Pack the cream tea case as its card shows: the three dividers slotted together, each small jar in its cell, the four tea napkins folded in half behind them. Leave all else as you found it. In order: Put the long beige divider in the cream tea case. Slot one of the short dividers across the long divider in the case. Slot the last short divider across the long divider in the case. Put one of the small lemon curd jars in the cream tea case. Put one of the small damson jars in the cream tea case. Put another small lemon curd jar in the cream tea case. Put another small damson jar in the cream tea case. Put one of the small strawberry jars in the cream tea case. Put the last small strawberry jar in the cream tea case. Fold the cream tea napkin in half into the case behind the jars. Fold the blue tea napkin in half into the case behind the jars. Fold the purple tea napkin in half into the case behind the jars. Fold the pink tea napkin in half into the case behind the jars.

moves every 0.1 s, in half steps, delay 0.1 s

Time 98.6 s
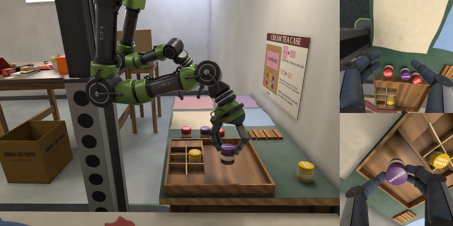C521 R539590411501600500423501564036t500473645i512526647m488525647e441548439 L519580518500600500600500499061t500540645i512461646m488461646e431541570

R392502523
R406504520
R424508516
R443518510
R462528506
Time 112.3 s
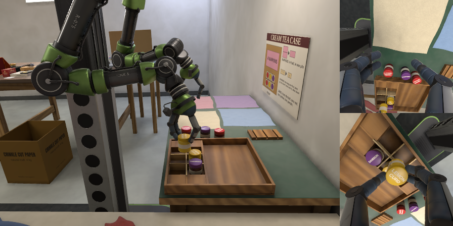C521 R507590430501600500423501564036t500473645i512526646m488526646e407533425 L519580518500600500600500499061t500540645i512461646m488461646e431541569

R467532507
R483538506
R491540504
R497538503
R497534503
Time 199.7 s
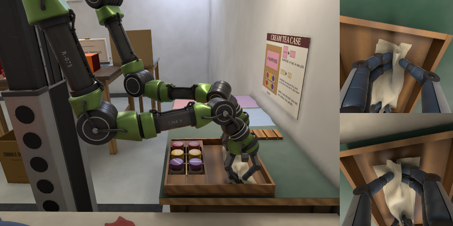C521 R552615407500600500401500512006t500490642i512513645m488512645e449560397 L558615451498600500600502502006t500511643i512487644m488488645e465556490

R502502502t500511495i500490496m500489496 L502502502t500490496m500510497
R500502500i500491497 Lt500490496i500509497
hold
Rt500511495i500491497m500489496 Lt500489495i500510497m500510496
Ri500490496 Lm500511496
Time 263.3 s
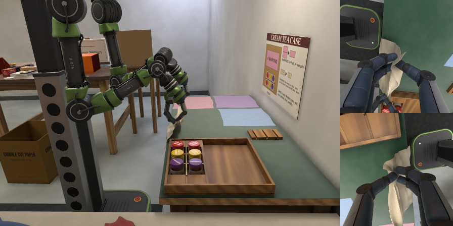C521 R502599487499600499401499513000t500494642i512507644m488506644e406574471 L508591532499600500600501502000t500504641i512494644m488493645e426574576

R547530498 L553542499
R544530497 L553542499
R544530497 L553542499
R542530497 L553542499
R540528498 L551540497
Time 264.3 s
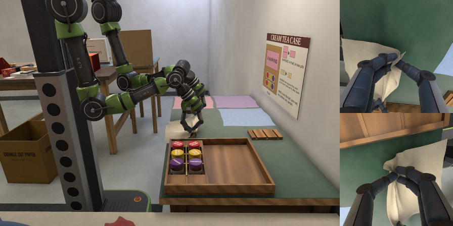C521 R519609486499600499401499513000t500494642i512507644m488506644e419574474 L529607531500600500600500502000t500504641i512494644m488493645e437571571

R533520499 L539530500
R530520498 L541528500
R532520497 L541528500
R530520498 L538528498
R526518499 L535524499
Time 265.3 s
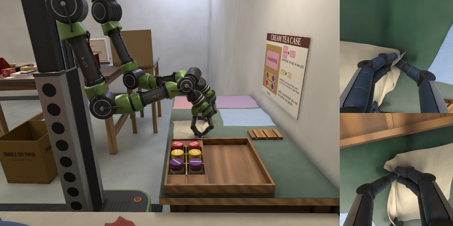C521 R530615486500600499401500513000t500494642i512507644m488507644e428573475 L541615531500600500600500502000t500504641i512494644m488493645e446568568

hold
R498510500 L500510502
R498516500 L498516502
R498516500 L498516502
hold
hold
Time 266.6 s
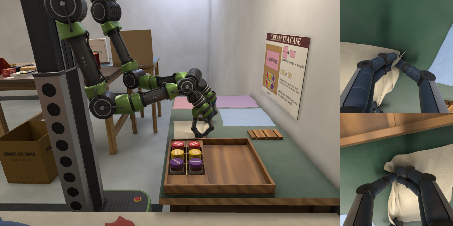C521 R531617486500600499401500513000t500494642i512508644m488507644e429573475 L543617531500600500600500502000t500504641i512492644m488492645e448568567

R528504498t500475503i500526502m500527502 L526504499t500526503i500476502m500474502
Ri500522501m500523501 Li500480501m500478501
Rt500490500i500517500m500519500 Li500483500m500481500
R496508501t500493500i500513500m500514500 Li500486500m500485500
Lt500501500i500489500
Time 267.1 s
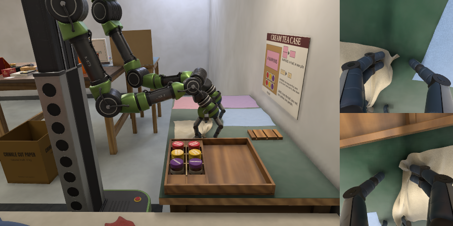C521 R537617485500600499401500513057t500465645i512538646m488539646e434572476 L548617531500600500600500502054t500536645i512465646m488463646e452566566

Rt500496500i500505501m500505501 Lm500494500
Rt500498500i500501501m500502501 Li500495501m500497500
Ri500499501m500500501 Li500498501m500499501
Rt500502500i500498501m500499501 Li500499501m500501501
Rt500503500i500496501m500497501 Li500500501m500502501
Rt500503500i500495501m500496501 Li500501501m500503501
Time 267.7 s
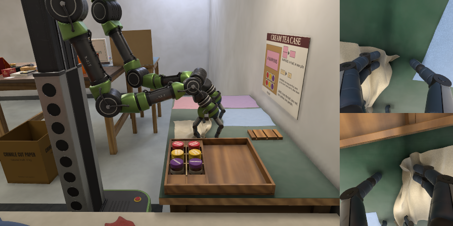C521 R536617485499600499401499513063t500461645i512542646m488541646e434571476 L548617531500600500600500502060t500536645i512460646m488458646e452566566

Ri500494501m500496501 Li500502502m500504501
Ri500494501m500495501 Lt500499500m500505501
Ri500493500m500494500 Li500502501m500506500
R500508500t500502500i500495500m500495500 L498506500t500502500i500500501m500503500
R498500500i500495499 L496500501m500502500
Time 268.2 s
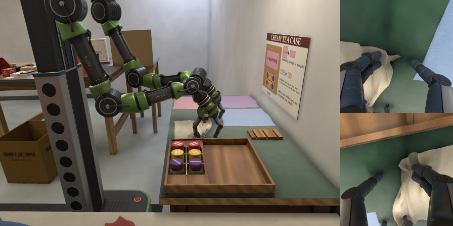C521 R536616485499600499401499513058t500464645i512539647m488539647e434571476 L548616531499600500600501502057t500536645i512462647m488462647e452565566

R496490501500498498500i500495500m500495500 L494488499500502498500
R492474502i500499500m500499500 L490472500i500501500
R484460503500496498500t500506499i500497499m500496499 L483458497m500499499
R470460502t500501500i500499500m500499500 L469460496500502498500i500501499
R456470503t500504499i500496499m500496499 L454472493500502500500m500499500
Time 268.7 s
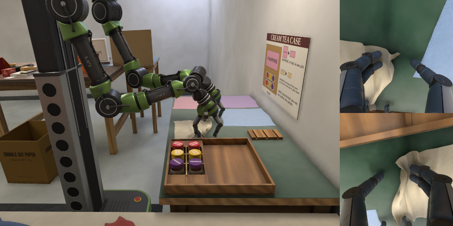C521 R535613485499600499401499512051t500466645i512535647m488535647e433572476 L547613530500600500600500501057t500538645i512462648m488464647e451566566

R447486503t500498500i500499500m500499500 L445488491
R447500501 L445500489
R455514501t500497501 L454514493
R467524501 L466524495
R478532501 L479532498
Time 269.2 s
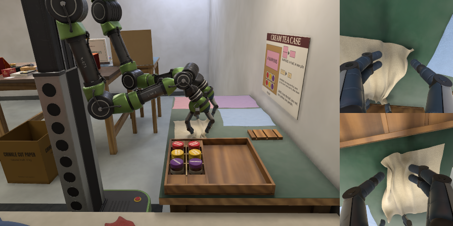C521 R526610486500600499401500511049t500467645i512533646m488532646e426573475 L538610529500600500600500500058t500538645i512463647m488463647e444569568

R486534501 L487534499
R490534500 L490534500
R494530501 L492530500
R494520501 L494522501
R496512501 L496512501
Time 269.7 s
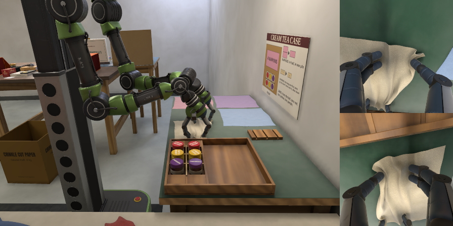C521 R524616486500600499401500511049t500466646i512533646m488532646e422574474 L535616528500600500600500500058t500538645i512463647m488463647e441570569

hold
Rm500501501
hold
Rt500501500
R504510499t500491500i500509501m500511501 L502508500t500508501i500491500m500492500
R512508499t500488500i500510501m500514501 L510508500t500509501i500490500m500490500
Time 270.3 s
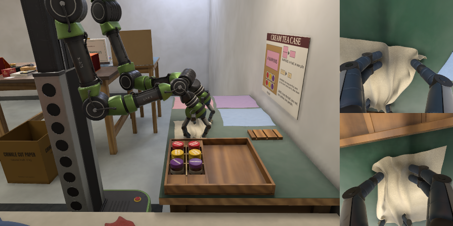C521 R523617486500600499401500511050t500465645i512533646m488532646e422574474 L535617528500600500600500500058t500538645i512463647m488463647e441570569

R516508499500500500500t500487500i500510500m500516500 L512508499t500510500i500489500m500489500
R512508499t500494500i500508500m500515500 Lt500508500i500491500m500491500
Rt500501500i500506500m500512500 Lt500507500i500493500m500493500
Ri500504500m500510500 L498506500t500501500
Lt500496500i500502501m500502501
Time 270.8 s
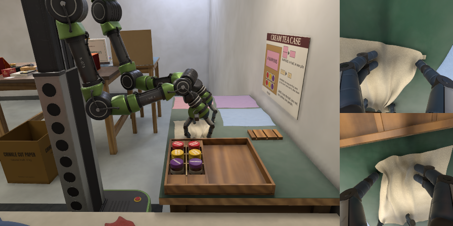C521 R526617486500600499401500511072t500455646i512544646m488544646e424573474 L537617528500600500600500500078t500549646i512454646m488454646e443569568

L496506501t500488499i500509500m500509500
Lt500480498i500515499m500515499
Ri500501501m500504501 Lt500481497i500517498m500517498
Rm500503501 Lt500488498i500514499m500514499
Ri500501501m500502501 Li500511500m500511500
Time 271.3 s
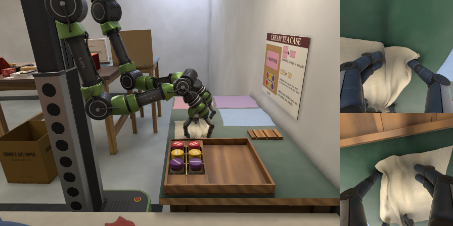C521 R526617486500600499401500511072t500456646i512544646m488546646e424573474 L536617528499600500600501500046t500529644i512466645m488466645e443569568

Lt500499501
Ri500501500m500501500 Lt500501501i500504500m500507500
R496508501i500501500m500501500 Lt500502501i500502500m500506500
Rm500500501 Lt500502501
Ri500501500m500499501 Lt500502501m500505500
R502508502t500491500i500511500m500510500 L506506501t500503501i500498501m500503501
R512508499i500513500m500511500 L513506501t500511501i500489501m500494501
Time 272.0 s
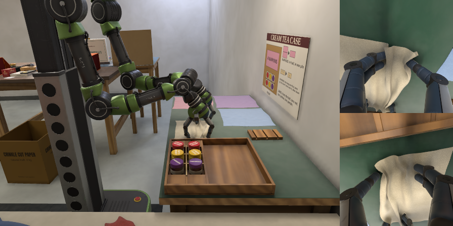C521 R526616486500600499401500511071t500456646i512543647m488545647e425573474 L536617528499600500600501500042t500529645i512473646m488467646e443569568

R516508501i500513500m500512500 L516506501t500519501i500480501m500485501
R512508499i500509499m500511500 Lt500520500i500479500m500484500
Ri500506499 Li500480500m500485500
Ri500502500 Li500483499m500487499
Ri500496500m500502500 Li500486499m500487499
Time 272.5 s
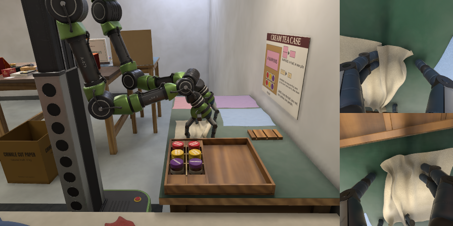C521 R529617485499600499401499511092t500447646i512557646m488556647e427573475 L539617528499600500600501500077t500550646i512455647m488455647e445569568

Ri500494501 Li500489499
Ri500495500m500501500 Lm500492499
Rm500501500 Li500501500
Ri500497500m500500499 Li500506501m500494500
Rm500499500 Li500508501m500496500
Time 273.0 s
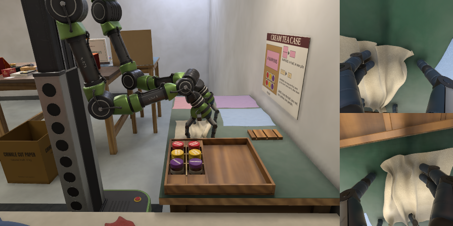C521 R529617485499600499401500511090t500447646i512554646m488555647e427573475 L539617528500600500600500500091t500552645i512442646m488446646e445569568

Rm500499500 Li500508500
R498506502t500495500i500503500m500504500 Lt500506500i500503501m500493500
R509506502t500490500i500509501m500510500 L506504501t500508500i500500501m500492500
R516506501i500511500m500511500 L513504501m500492500
R515506501i500511500m500511500 L513506501t500503500i500499501
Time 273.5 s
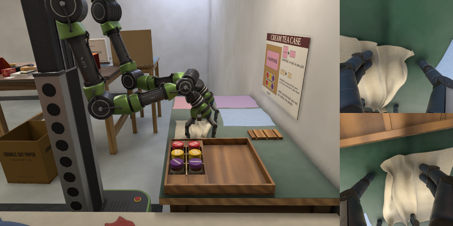C521 R529617485500600499401500511096t500443646i512555647m488557646e427573475 L539617528500600500600500500097t500556645i512444646m488440646e445569568

Rm500503500 Lm500501500
Ri500506499m500498500 Lm500505500
Rm500495500 L500504500i500505501
Li500506501m500504500
Ri500502500 Lm500503501
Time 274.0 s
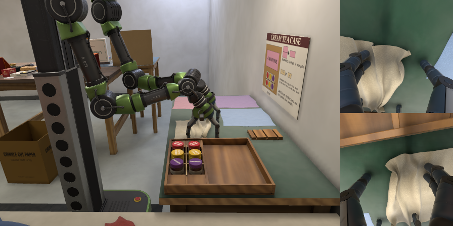C521 R531617485500600499401500511110t500437646i512565646m488564646e429573475 L540617528499600500600501501103t500559646i512439646m488440646e446568567

Ri500499500m500497501 Li500507501m500503501
R500506500i500497500m500496501 L500506500
R496506501i500496500 L496506501i500507501m500504501
R488506502i500496501 L490506502i500507501
R480506502i500496501m500495502 L482506502m500505501
R472506502i500496501 L474506501i500507501
R465508501i500498500m500497501 L468508503i500505501
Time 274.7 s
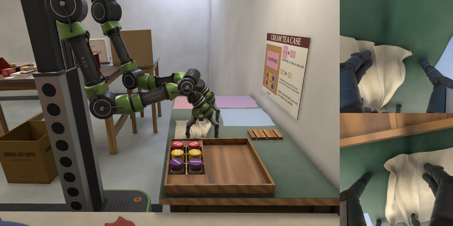C521 R530617486499600499401500511106t500437646i512561647m488560647e427573475 L539617528499600500600501500098t500559645i512444647m488444647e445569568

R462510502i500500499 L464508504m500499500
R460510502i500501500m500505500 L462510504i500498501m500495500
R462510502i500502500m500510499 L464510504i500493500m500495499
R467512501m500516499 L470510504i500488500m500495499
Rm500520498 Li500483499m500495499
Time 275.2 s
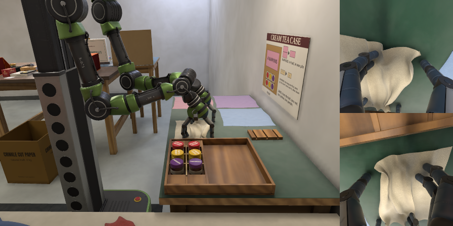C521 R525616486500600500401500512100t500437646i512561647m488547648e423574474 L534616528500600500600500500091t500559645i512457647m488445647e441570569

Rm500522497 Li500481499
Rm500525496 Li500480498m500498500
Rm500524495 Li500479498m500501500
R492510500m500521495 Li500480497m500501500
Li500483497
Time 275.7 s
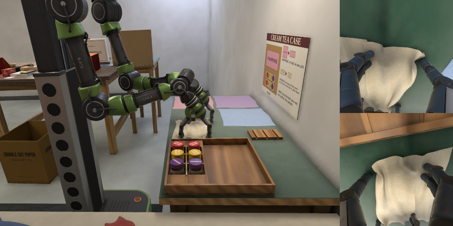C521 R523617486499600500401499512108t500437646i512562647m488563646e421574474 L532617529500600500600500500099t500559645i512445647m488441646e439570570

Rm500499500
Rm500494502 Li500498499
Rm500492502 Li500509502
Rm500492502 Li500511502m500500501
Rm500493502 Li500509502
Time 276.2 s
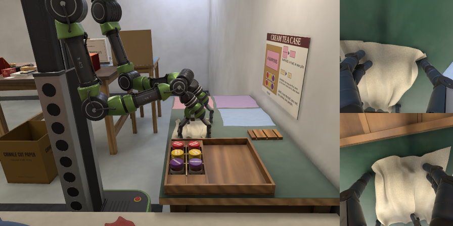C521 R522617486499600499401499512110t500437646i512561647m488569645e421574474 L532617529499600500600501501105t500559645i512432645m488442646e439571570

Ri500502500 Li500506501
hold
Rm500498500 Li500505500
R496502499 L496504501i500505500
R496496499i500503500 L496496501i500505500m500499500
R496486499m500498500 L496486499
R494474501m500499500 L494474499i500500501
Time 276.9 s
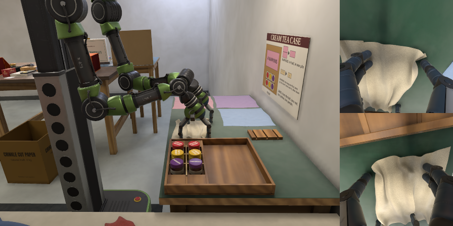C521 R522617486499600499401499511107t500437646i512561647m488562646e420574474 L532617529499600500600501501099t500559645i512443646m488443647e439571570

R494464501i500499500 L494464499i500498500
R494462501m500501500 L494462501i500498500
R496466501 L496466501
R496472501 L498474500
L498482500
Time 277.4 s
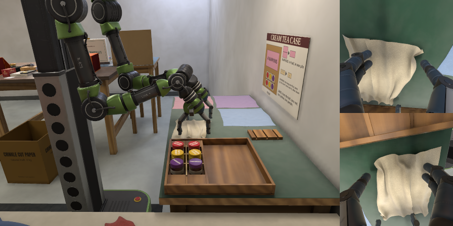C521 R521610486500600499401500511107t500437646i512562647m488562646e420574474 L531610529500600500600500500100t500559645i512443647m488442647e439571570

R498492500
hold
hold
hold
hold
hold
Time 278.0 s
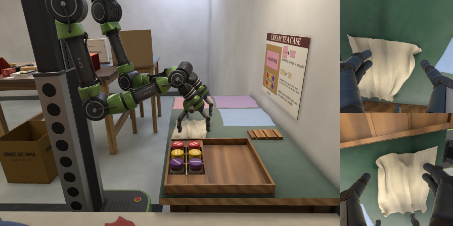C521 R521608486500600499401500511108t500437646i512562647m488562646e421574474 L531608529500600500600500500100t500559645i512442647m488442647e439571570

hold
L498504500
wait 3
R492502502t500501500i500499500m500498500 L490502502t500498500i500502500m500501500
R484502501t500510500i500490500m500489500 L480502502t500490500i500510500m500510500
R470502502t500512500i500488500m500487500 L466502503t500488500i500512500m500512500
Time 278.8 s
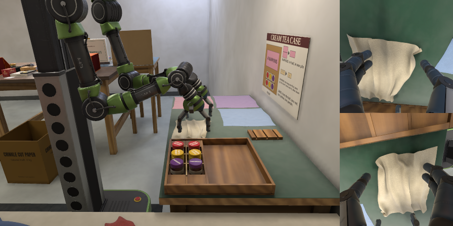C521 R521608486500600499401500511106t500438646i512561647m488561646e421574474 L530608529500600500600500500098t500558645i512443646m488442647e439571570

R460504502t500512500i500488500m500488500 L454502504t500488500i500512500m500512500
R451504502t500512500i500488500m500488500 L446504503t500488500i500512500m500512500
R447504501t500512500i500488500m500488500 L440504505t500488500i500512500m500512500
R447506501t500512500i500488500m500488500 L437504503t500488500i500512500m500512500
R449510501t500512500i500488500m500488500 L440506505t500489500i500511500m500512500
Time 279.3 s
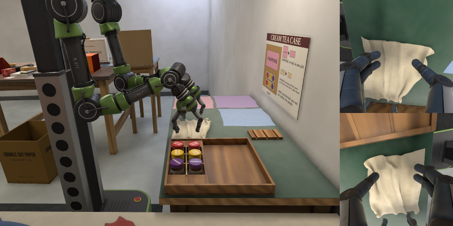C521 R513609486500600499401500511068t500457646i512542647m488541646e414574473 L521609529500600500600500500060t500539646i512462647m488461647e432572573

R457514501t500503500i500498500m500498500 L446512503t500494499i500505499m500505499
R467520501t500510498i500492499m500492499 L454516504t500497500i500502500m500502500
R478524501t500501500i500499500m500499500 L466522503t500495499i500504499m500504499
R486528501t500509498i500492499m500493499 L478528503t500488497i500509498m500510498
R492530502t500500501i500498501m500499501 L488532501t500498500i500502500m500502500
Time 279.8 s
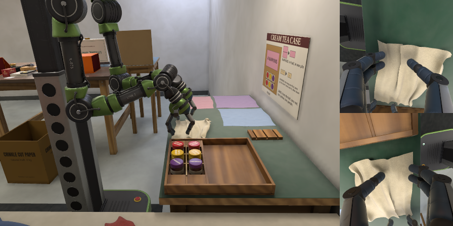C521 R506612486500600499401500511048t500467645i512533646m488532646e406574471 L512611530500600500600500500042t500529645i512471646m488470646e424574577

R494532501t500506499i500495499m500496499 L492534500t500503501
R496528501t500498501i500501501m500501501 L494532501
R496524501i500501500 L496528501i500498501
R498516500
hold
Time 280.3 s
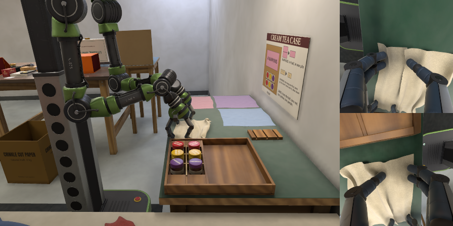C521 R505616486500600499401500511043t500469645i512530646m488530646e404574471 L511617530500600500600500500040t500529645i512472646m488471646e422574578

hold
Rt500498500 Lm500499501
Ri500502500m500502500 Li500498501
Ri500502501m500502501
Rt500504500i500496500m500496500 L498512500t500496500i500504500m500504500
hold
Rt500504500i500495500 Lt500495500i500505500m500504500
